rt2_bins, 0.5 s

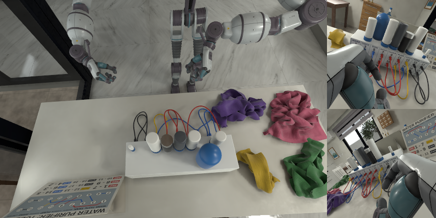R 473 -483 183, 9 90 -43, 98 -1 17, 12, tips 24 35 133, 26 81 136, 9 54 93. L 532 -77 210, 25 -73 -64, -95 -32 0, 11, tips 24 -36 133, 26 -81 135, 9 -55 93. Base. Camera 1081 -206 970, -43 -2 -90, 5 100 -5

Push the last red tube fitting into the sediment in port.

1 128 128 128 128 128 128 228 128 128 128 128 128 128 128 128 128 128 128 128 128 128 128 230 128 128 128 128 128 128 128 128 128 128 128 128
